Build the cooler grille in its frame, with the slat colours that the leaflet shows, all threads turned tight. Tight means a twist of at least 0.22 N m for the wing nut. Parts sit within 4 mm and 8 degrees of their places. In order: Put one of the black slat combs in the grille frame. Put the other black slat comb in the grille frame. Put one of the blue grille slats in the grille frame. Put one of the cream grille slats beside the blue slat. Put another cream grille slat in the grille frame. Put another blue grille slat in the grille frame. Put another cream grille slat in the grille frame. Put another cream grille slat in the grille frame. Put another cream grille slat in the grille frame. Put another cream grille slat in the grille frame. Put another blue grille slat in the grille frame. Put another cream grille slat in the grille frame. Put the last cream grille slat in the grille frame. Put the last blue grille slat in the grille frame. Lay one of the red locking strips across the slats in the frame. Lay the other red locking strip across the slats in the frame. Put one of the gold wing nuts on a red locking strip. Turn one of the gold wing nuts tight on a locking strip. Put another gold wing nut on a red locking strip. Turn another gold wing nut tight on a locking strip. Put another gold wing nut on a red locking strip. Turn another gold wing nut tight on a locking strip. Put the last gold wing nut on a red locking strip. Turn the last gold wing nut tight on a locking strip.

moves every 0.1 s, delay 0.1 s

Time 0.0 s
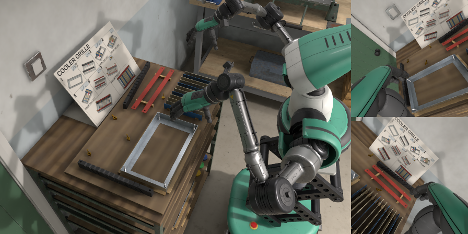C549 R529698520501600500403501526096t515488623i521606624m504606625r487607622l472604602e607690565 L514695418499600501597501474096t515512623i521394624m504394625r487393622l472396602e565693344

hold
B501503499
B504511497
B508523493
B513534489
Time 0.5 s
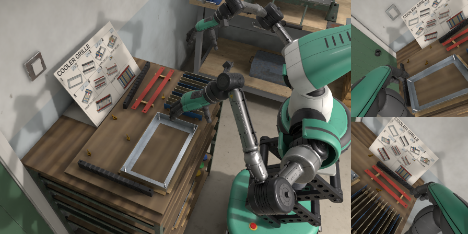C549 R529698519500600500404501527096t515488623i521606624m504606625r487607622l472604602e607690563 L513695417499600500596501474096t515512623i521394624m504394625r487393622l472396602e563693343

B516544486
R497500496 B519552484
B522559482
B524563480
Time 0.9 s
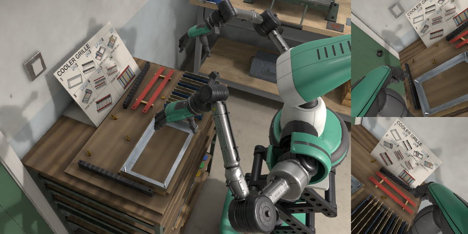C549 R519698507501600500405501530096t515488623i521606624m504606625r487607622l472604602e601690550 L500695405499600501595501470096t515512623i521394624m504394625r487393622l472396602e549693331

B524564479
L499500499 B524564480
B523562481
B521557482
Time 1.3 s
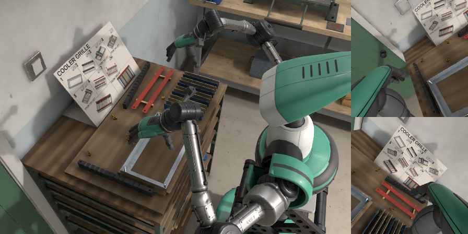C549 R506698490501600500407501536096t515488623i521606624m504606625r487607622l472604602e590690530 L481695390500600501593501464096t515512623i521394624m504394625r487393622l472396602e526693314

B519550484
B516542487
B512533490
B507521493
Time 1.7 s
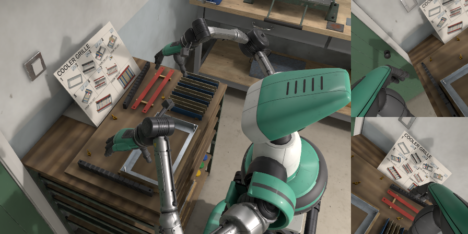C549 R495698479501600500408501540096t515488623i521606624m504606625r487607622l472604602e581690513 L465695380500600501592501460096t515512623i521394624m504394625r487393622l472396602e507693301

B503510497
hold
hold
hold
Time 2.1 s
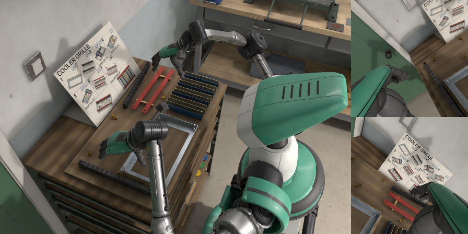C549 R494698477501600500409501541096t515488623i521606624m504606625r487607622l472604602e578690509 L463695378500600501591501460096t515512623i521394624m504394625r487393622l472396602e502693298

hold
hold
hold
hold
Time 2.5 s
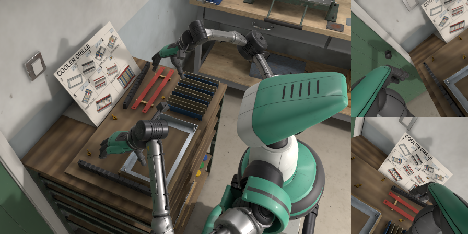C549 R494698477501600500409501541096t515488623i521606624m504606625r487607622l472604602e578690509 L463695378500600501591501460096t515512623i521394624m504394625r487393622l472396602e502693298

hold
hold
Li501500500r500507501l500501501
Li502500500m501500500r500533498l502518507
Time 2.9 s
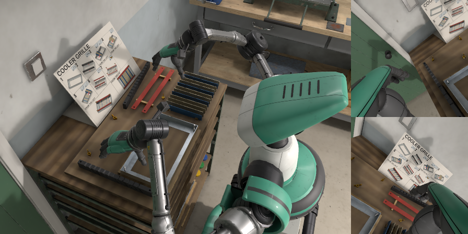C549 R494698477501600500409501541096t515488623i521606624m504606625r487607622l472604602e578690509 L463695378500600501591501460096t515512623i521394624m504394625r487393622l472396602e502693298

Lm502500500r501561474l505549500
Li502500500r502553453l507562474
Lr499527452l504541454
Lr501506475l501514463
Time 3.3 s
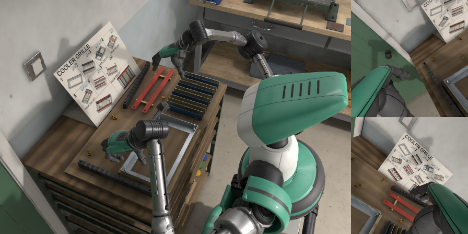C549 R494698477501600500409501541096t515488623i521606624m504606625r487607622l472604602e578690509 L463695378500600501591501460096t515512623i524395624m506394625r488458585l478457590e502693298

Ll500500482
Lr501500498l501500496
Rm500499500 Lr501500498l501500498
Ri498500500m500488501r500494501l500499500 Lr500500498l501500498
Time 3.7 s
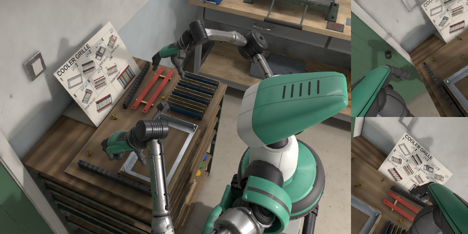C549 R494698477501600500409501541096t515488623i521606624m504606625r487607622l472604602e578690509 L463695378500600501591501460096t515512623i524395624m506394625r490460569l479462562e502693298

Ri496500500m500457488r500467498l502482507 Lr500500498
Ri495500500m502443464r502439474l505451500 Lr500500498
Rm502459455r502447453l507439474 Ll500499499
Ri498500500m502482467r504472453l505458452
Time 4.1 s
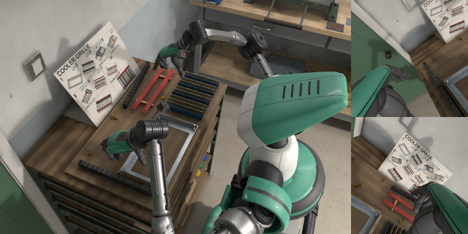C549 R494698477501600500409501541076t515488623i517605624m505552600r487554607l474566607e578690509 L463695378500600501591501460096t515512623i524395624m506394625r490460567l479462560e502693298

Rr501494474l503486463
Rm500498493r500499492l500500482
Rr500500498l500501496
Rr500500498l500501497 L501501499500502500500t500495501i500508501m500505500
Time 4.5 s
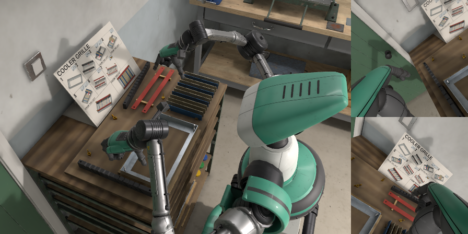C549 R494698477501600500409501541072t515488623i515605624m506543576r490540570l478538562e578690509 L463695378500600501591501460096t515512623i524395624m506394625r490460567l479461560e502693298

L503505498500506500500t500490501i500514501m500511500
Rr500500498 L505511497501512500500t500489501i500513500m500512500
Rr500500498 L508518495501520500500t500487500i500511500m500512500
Rl501500500 L511523492502526500500t500488500i500512500m500512500
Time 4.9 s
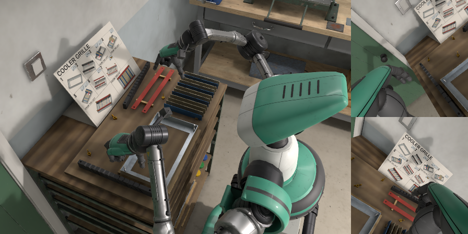C549 R494698477501600500409501541072t515488623i515606624m506543575r490540568l478539560e578690509 L465698378499600501586501449078t515501624i524410625m506406625r490460567l479461560e503695295

L513526491502529500500t500488500i500513500m500512500
L513526491502530500500t500487500i500512500m500512500
L513527492502531500500t500489500i500512500m500512500
L512526492502530500500t500490500i500510500m500512500
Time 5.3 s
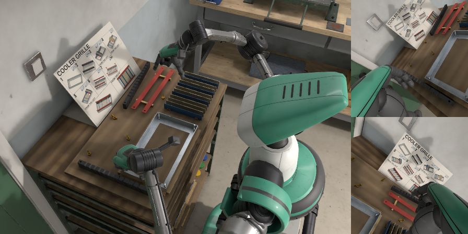C549 R494698477501600500409501541072t515488623i515606624m506543575r490540567l479539560e578690509 L470711374500600503553503415043t515483624i524427625m506423625r490460567l479461560e512705285

L512526492502529499500t500491500i500505500m500510500
L510522493502525499500t500492500i500503500m500505500
L507516495501519499500t500497500m500503500
L504509497500511500500i500502500
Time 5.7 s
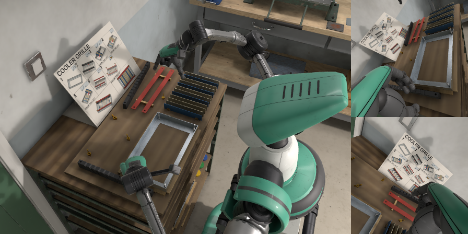C549 R494698477501600500409501541072t515488623i515606624m506543575r490540567l479539560e578690509 L475720371502600505521505402026t515474624i524433625m506432625r490460567l479461560e516708281

L502504499500505500500t501491498i499506499m500506498r500499498l500500499
Lt500498500i500501500m500501500r500500499l500501500
Li500498500l500500501
hold
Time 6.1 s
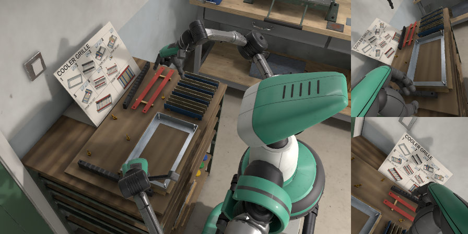C549 R494698477501600500409501541072t515488623i515606624m506543575r490540567l479539560e578690509 L475721371502600505516505401020t516471624i524436625m506435625r490460566l479461559e517709281

R500500499
R499501497499499500500
R497503492496499499500 Ll500500499
R495506486493498499500
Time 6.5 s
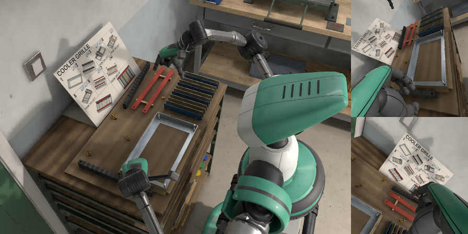C549 R494699475501600498408502540072t515488623i515606624m506543575r490540567l479539560e577690509 L475721371502600505517505402023t515472624i524434625m506434625r490460566l479461560e517709281

R493508479490497498500e494501498
R492510472486496498500e493499497
R491511465483496497500e492500497
R490511459479496496500e488503496
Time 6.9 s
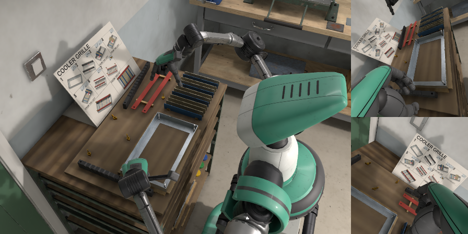C549 R491702466504598483407510535072t515488623i515606624m506543575r490540567l479539560e575690508 L475721371502600505517505402023t515472624i524434625m506434625r490460566l478461559e516709281

R491512453476496494500e484506495
R491509448472497492500e483506494
R491505443469499491500e483505493
R493501440466501488500e482507493
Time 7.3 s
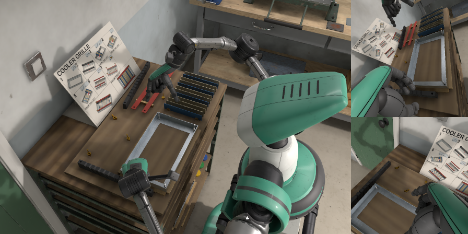C549 R487705445515586450407530523072t515488623i515606624m506543575r490540567l479539560e569692506 L475721371502600505517505402023t515472624i524434625m506434625r490460566l478461559e516709281

R493496439463502486500e481508492
R491489440460504483500e481509491
R488485442458507479500e479509489
R484478446457509475500e479510488
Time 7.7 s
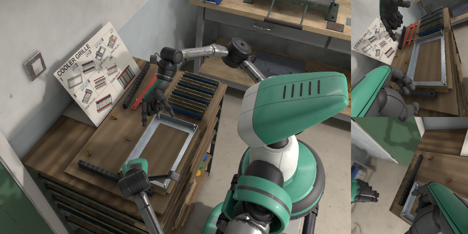C549 R485702418527545415418557504072t515488623i515606624m506543575r490540567l479539560e562695502 L475721371502600505517505402023t515472624i524434625m506434625r490460566l478461559e517709281

R478476453457511471500e477513486
R471474461456513467500e479514486
R464474470456515464500e481514486 L500499500
R458476480457517461500e482514486
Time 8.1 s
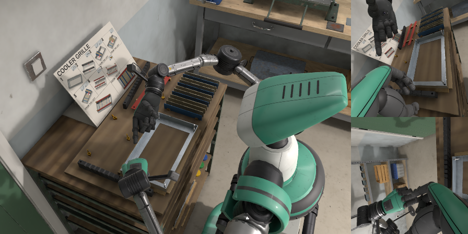C549 R474689399516477404447580472072t515488623i515606624m506543575r490540567l479539560e552699496 L475721371502600505517505402023t515472624i524434625m506434625r490460566l478461559e516709281

R453480492458518460500e486513488
R450484504460520460500e489509490
R451488516462523461500e495505495
R457494526465525462500e501501501
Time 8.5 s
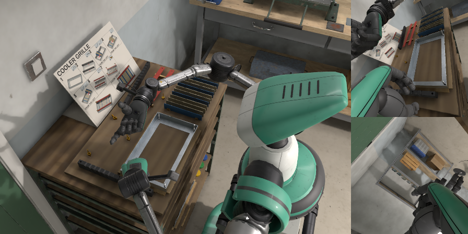C549 R450679399459432439482571432072t515488623i515606624m506543575r490540567l479539560e546704490 L475721371502600505517505402023t515472624i524434625m506434625r490460566l478461559e516709281

R467498535470526464500e506495506
R479503541476526465500
R491507544481525467500e515488513
R502513542485524468500e517486513
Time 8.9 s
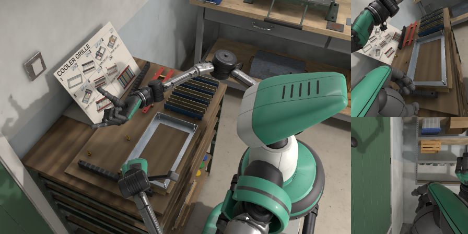C549 R439680414418446481485553416072t515488623i515606624m506543575r490540567l479539560e548702492 L475721371502600505517505402023t515472624i524434625m506434625r490460566l478461559e516709281

R510520539487523467500e516486511
R514525534486522466500e513487508
R515530529484521464500e508490504
R514533522479521461500e499493497
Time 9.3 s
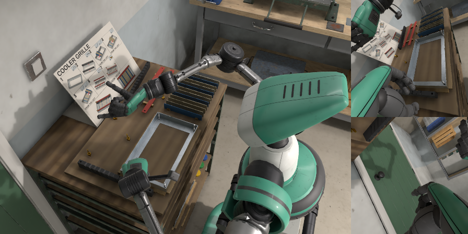C549 R443692432402497520480542411072t515488623i515606624m506543575r490540567l479539560e555696498 L475721371502600505517505402023t515472624i524434625m506434625r490460566l478461559e516709281

R510532512472523459500
R506532499467524459500
R502528489466524462500
R500522482468522467500
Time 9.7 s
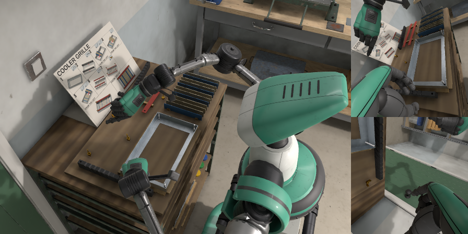C549 R446706435423553536471520407072t515488623i515606624m506543575r490540567l479539560e551695493 L475721371502600505517505402023t515472624i524434625m506434625r490460566l478461559e516709281

R500517479472519471500e478507475
R502515478476517474500e480510476
R504513478479515476500
R506511479482513479500
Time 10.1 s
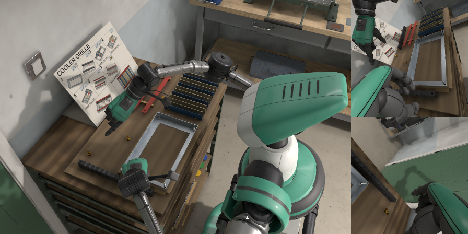C549 R449716425467592521448500415072t515488623i515606624m506543575r490540567l479539560e540698481 L475721371502600505517505401023t515472624i524434625m506434625r490460566l478461559e516709281

R506508481484511481500
R506507483487509483500
R505505486490507486500
R504503489492506489500
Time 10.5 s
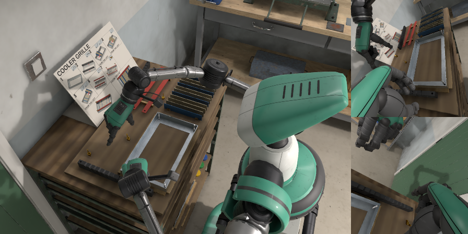C549 R452719417493600505437499423072t515488623i515606624m506543575r490540567l479539560e536700474 L475721371502600505517505402023t515472624i524434625m506434625r490460566l478461559e516709281

R503502492495504492500
R502501495497502496500
hold
hold
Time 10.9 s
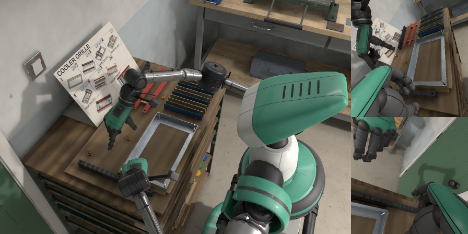C549 R453720414500600500434500425072t515488623i515606624m506543575r490540567l479539560e535700473 L475721371502600505517505402023t515472624i524434625m506434625r490460566l478461559e516709281

hold
R499505498500498500500t500505501i500495501
R496513494500496500500t500511502i500490502
R492526488500493500500t500512501i500488501
R489536483500490500500t500512500i500487500
